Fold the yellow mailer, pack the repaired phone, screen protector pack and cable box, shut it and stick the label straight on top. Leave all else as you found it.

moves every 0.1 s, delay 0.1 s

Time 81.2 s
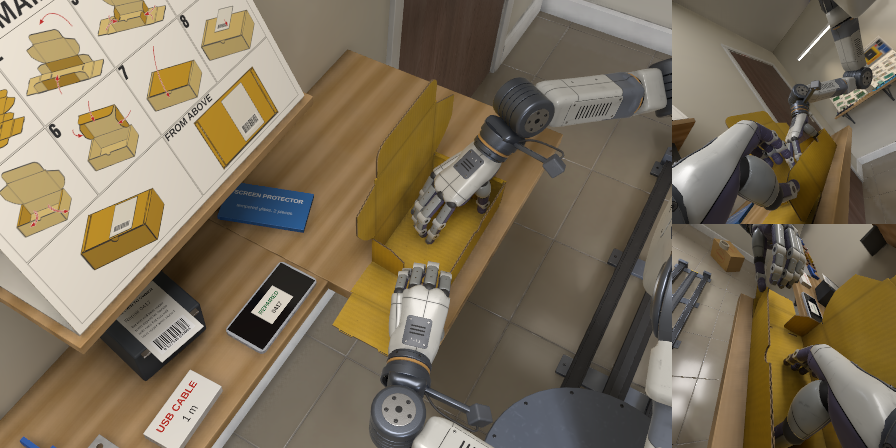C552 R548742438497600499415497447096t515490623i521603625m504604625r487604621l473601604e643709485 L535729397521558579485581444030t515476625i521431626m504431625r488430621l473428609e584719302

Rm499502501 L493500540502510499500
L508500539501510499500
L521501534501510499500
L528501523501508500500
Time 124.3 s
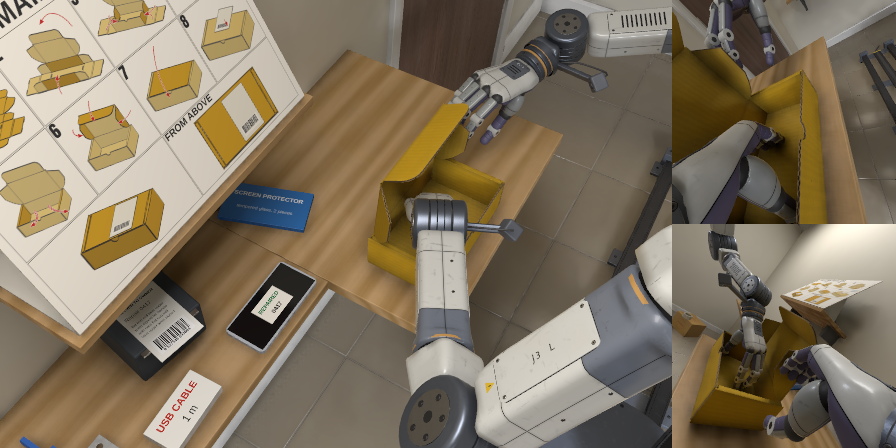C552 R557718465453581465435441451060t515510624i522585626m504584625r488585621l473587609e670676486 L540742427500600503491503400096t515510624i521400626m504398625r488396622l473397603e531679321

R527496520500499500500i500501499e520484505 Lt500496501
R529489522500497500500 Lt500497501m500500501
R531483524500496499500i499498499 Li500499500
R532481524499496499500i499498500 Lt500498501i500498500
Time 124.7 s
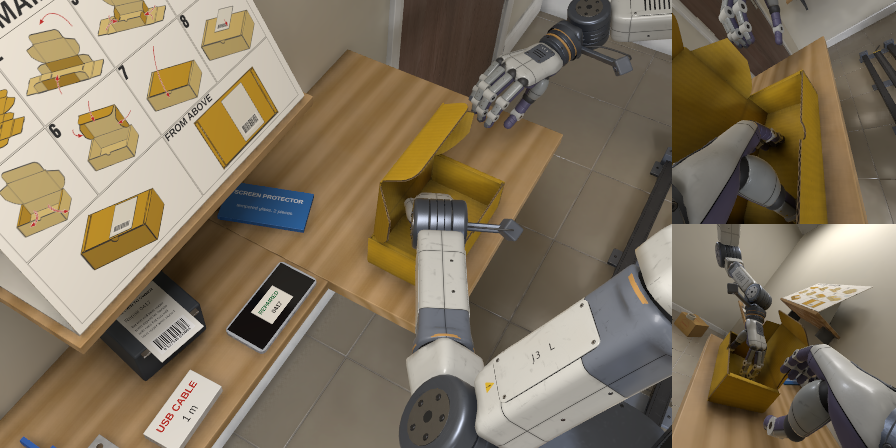C552 R568715473453581464436441450061t515510624i522586625m504585625r488585621l473587609e679670487 L540742427500600503491503400096t515510623i521399626m504398625r488396622l473397603e531679321

R525485518499497500500
R512493509 Lm499499501
hold
R498501501500500499500
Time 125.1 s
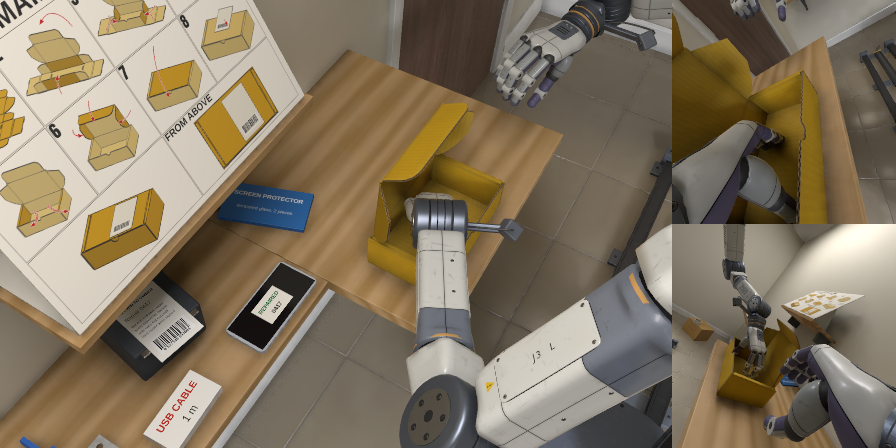C552 R577710478454581462438441448060t515510624i521584625m504585625r488585621l473587609e685663489 L540742427500600503491503400096t515511623i521399626m504399625r488396622l473397603e531679321

hold
Lt500495502i500499500
Lt500490503i500502501m500501501
Lt500487503i500504501
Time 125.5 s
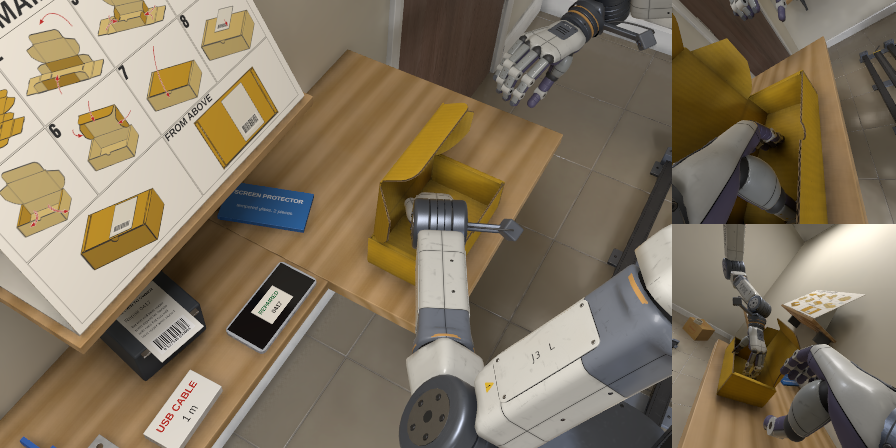C552 R577710478455581463438441448060t515510624i521584625m504585625r488585621l473587609e685663489 L540742427500600503491503400096t515511623i521399626m504398625r488396622l473397603e531679321

R498502502 Lt500490503i500503501
Lt500493502i500499500m500500501
R498502502 Lt500495501i500497499
Lt500496501
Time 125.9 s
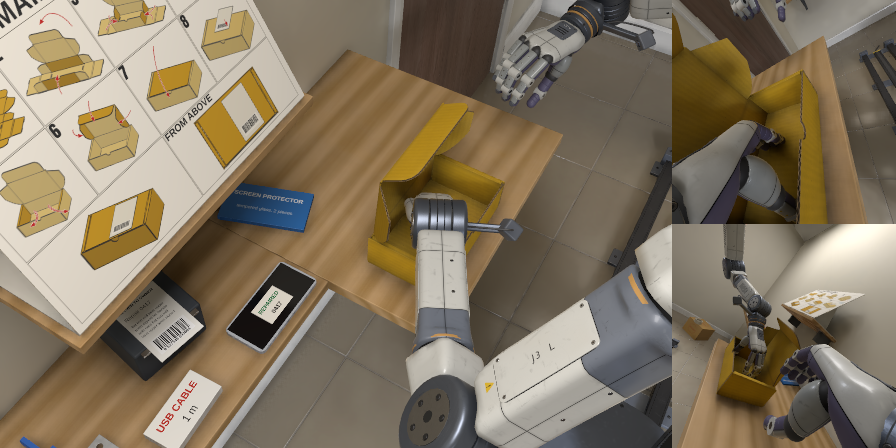C552 R577711478455581463438441448060t515510624i521584625m504585625r488585621l473587609e685663489 L539742427500600503491503400095t515510624i521401626m505398625r488396622l473397603e531679321

Lt500497501i500497499
Lt500497501m499499501
hold
Lt500497501i501496499m500499501r500502500
Lt500499501i502495499m500498501r500524499l500510504
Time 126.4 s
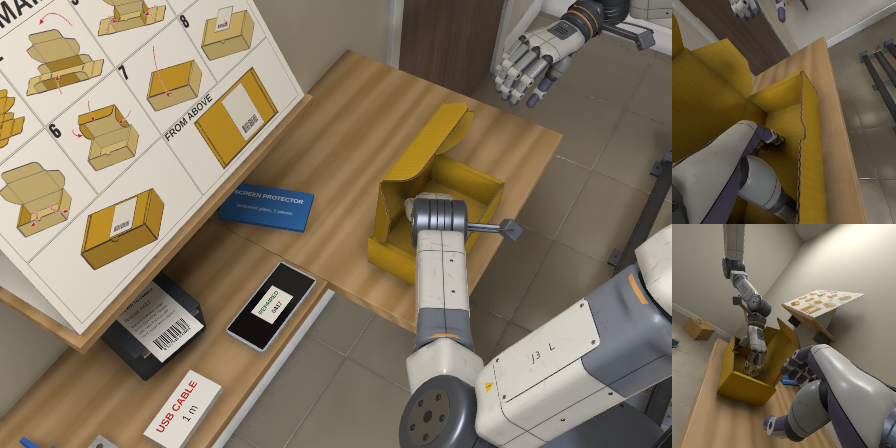C552 R577711478455581463438441448060t515510624i521584625m504585625r488585621l473587609e685664489 L540742427500600503491503400096t515511623i521401626m504398625r488396622l473397603e531679321

Lt500501500i503494498m501497501r501553482l504539504
Lt500501500i502495499m502496501r502558457l507561482
Lt500501500r502539451l506551458
Lm501495501r501513465l503526456
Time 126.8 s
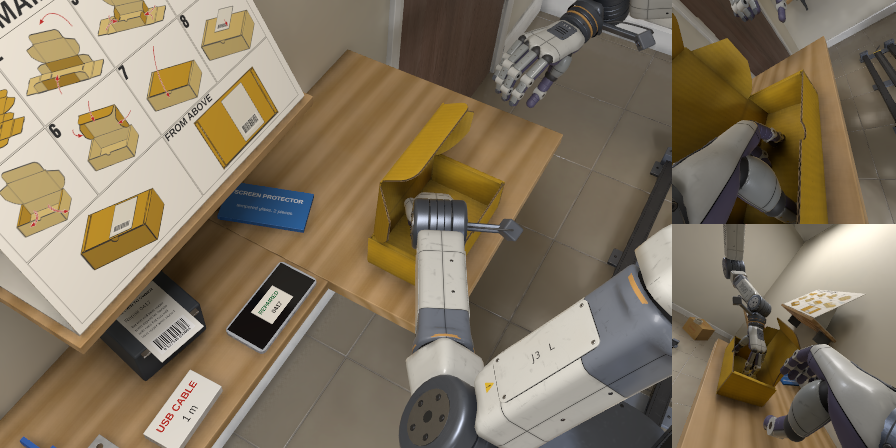C552 R576711478455581463438441448060t515510624i521584625m504585625r488585621l473587609e685664489 L539742427500600503491503400096t515512623i523398625m505398625r489447605l476436607e531679321

Lm501494501r501502487l500503474
Lm501493500l500500492
L501507498m501492500r500500498
L502495498497504499500m501491500r500499495l500500496
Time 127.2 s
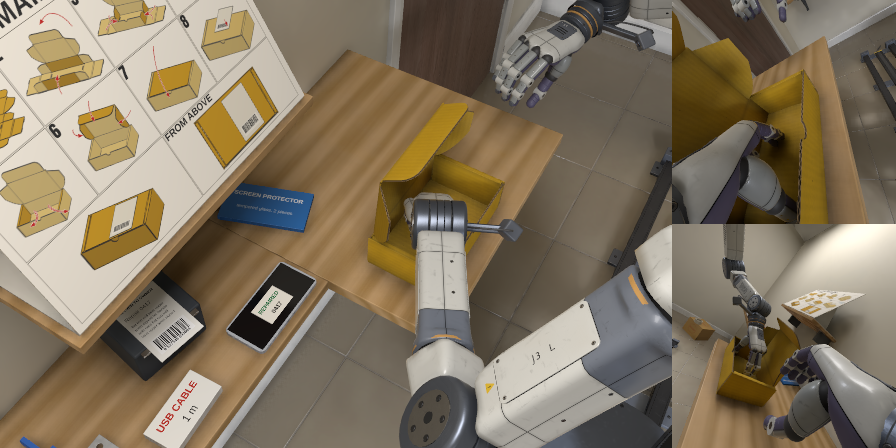C552 R577711478455581463438441448060t515510624i521584625m504585625r488585621l473587609e685664489 L539742427500600504492504400096t515512623i523394624m506398625r490460571l478461563e531679321

L504481498498508499500t499502499m501492500r500500498l501500498
R499500501 L505469498499514500500t500502499m501497500r500500498
L509465497500518500500m500503500r500500499l500500499
L510464496500520500500
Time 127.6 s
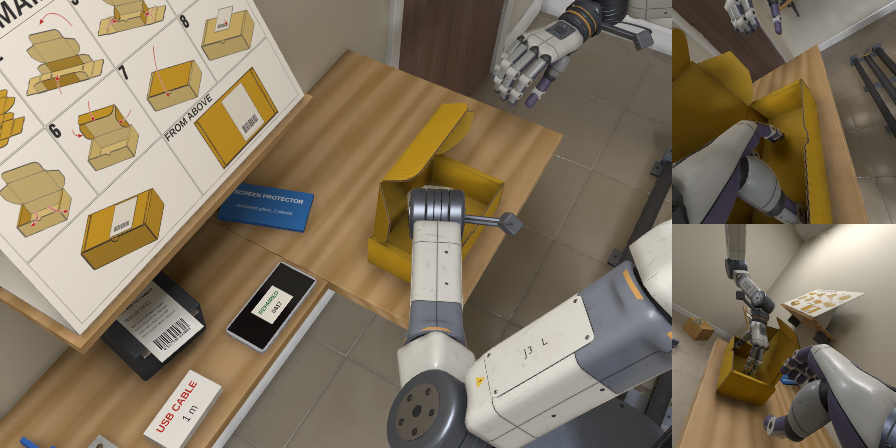C552 R576711479455581462438441448060t515510624i521584625m504585625r488585621l473587609e685664490 L540737426501600502483502401096t515512623i523394624m507389625r490460568l479462561e527676321

L510466497500517499500t500500501m499504500e480478504
L506476495500504499500
L503486493501491499500m500501500
L502495491502482500500
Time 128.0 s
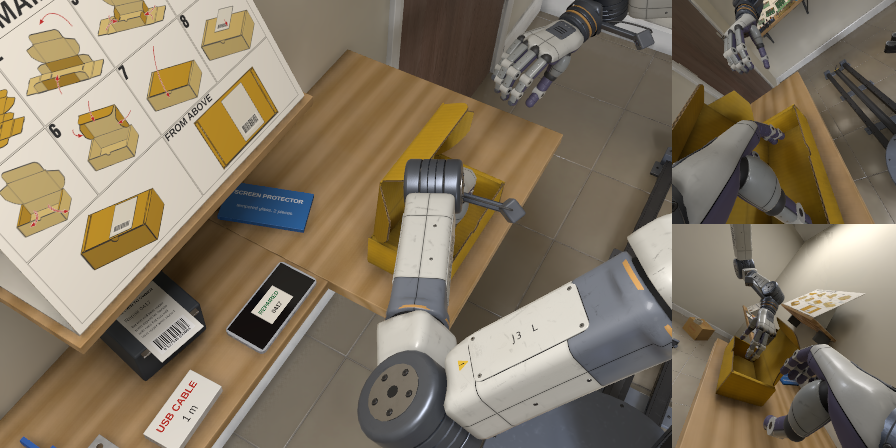C552 R576711479455581462438441448060t515510624i521584625m504585625r488585621l473587609e685663490 L544724425501600502464502407096t515514622i523394624m506393625r490460566l478461560e520668322

L500497492502480500500
L500499493502479500500
L499499494502479500500
L500500493502479500500
